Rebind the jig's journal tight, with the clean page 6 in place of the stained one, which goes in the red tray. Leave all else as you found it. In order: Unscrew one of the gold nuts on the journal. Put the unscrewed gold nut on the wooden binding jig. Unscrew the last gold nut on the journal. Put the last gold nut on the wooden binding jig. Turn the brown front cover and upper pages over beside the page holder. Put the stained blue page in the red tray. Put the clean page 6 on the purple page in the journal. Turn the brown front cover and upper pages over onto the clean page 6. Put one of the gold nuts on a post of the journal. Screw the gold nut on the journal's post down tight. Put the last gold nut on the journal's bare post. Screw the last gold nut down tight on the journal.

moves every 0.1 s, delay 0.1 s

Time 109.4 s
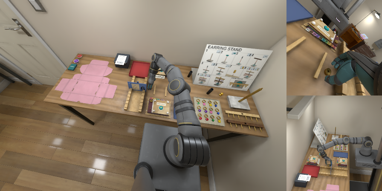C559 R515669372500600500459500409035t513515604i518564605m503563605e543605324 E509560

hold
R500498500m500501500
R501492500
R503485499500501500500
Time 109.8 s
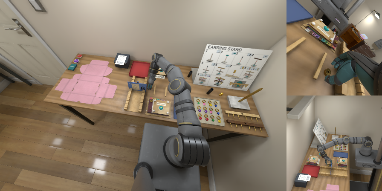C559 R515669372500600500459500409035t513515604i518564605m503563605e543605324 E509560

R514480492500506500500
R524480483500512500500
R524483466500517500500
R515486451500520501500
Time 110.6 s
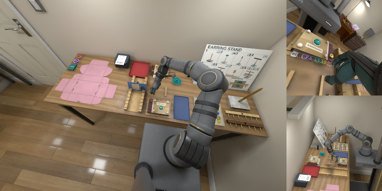C559 R520659353500600500435500424036t513515604i518563605m503564605e567579312 E509560

R483504466
R490510482499503501500
R497510494
hold
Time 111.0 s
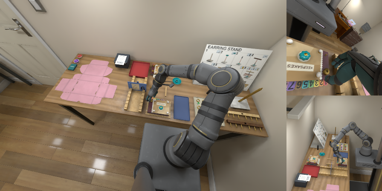C559 R514661339500600500428500431036t513515604i518563605m503564605e569572307 E509560

hold
R500500500
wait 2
R501502501500501500500
R501504501
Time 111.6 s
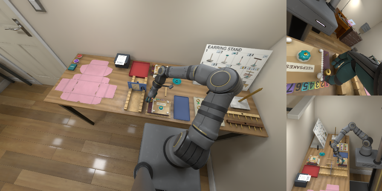C559 R514662339500600500428499431036t513515604i518563605m503564605e569572307 E509560

R501506501
R500507500
R500507500
R500507500
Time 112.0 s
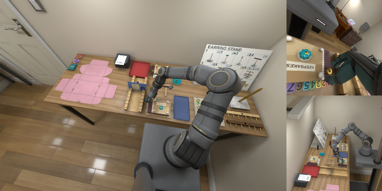C559 R514664339500600500427499431036t513515604i518563605m503564605e569573308 E509560

R501507500
R501506500
hold
hold
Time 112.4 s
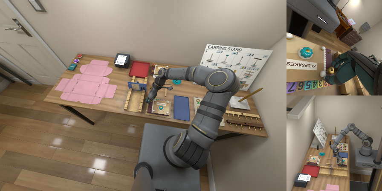C559 R514666339500600500427499431036t513515604i518563605m503564605e569575308 E509560

hold
Rt500505500i500496500m500495500
hold
Ri500496500m500495500
Rt500504500i500496500m500495500
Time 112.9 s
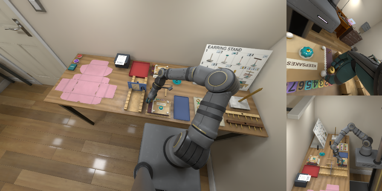C559 R514666339500600500427500431030t513517604i518561605m503561605e569575309 E509560

Rt500504500i500496500m500495500
Rt500504500i500496500m500495500
Rt500505500i500496500m500495500
Rt500505500i500496500m500495500
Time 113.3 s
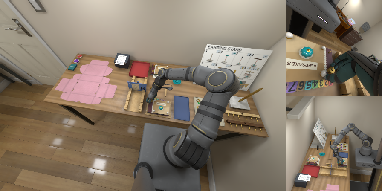C559 R514666339500600500427500431022t513521605i518556605m503555605e569575309 E509560

Rt500505500i500499500m500495500
Rt500506500i500501500m500500499
Rt500504500
Rt500508498i500494499m500496499
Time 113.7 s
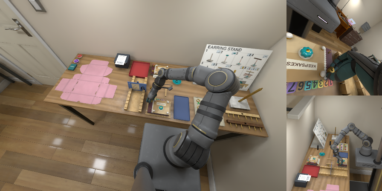C559 R514666339500600500428500431017t513525605i518556605m503553605e569575309 E509560

R500501500500500500500t501515495i499489497m500492498
Rt502521491i499485495m500490496
Rm501491496
Rt502522491i500486495m501491496
R500500500500497500500t502519493i500487496m501492497
R501500500500491500500t502516495i499489497m500493498
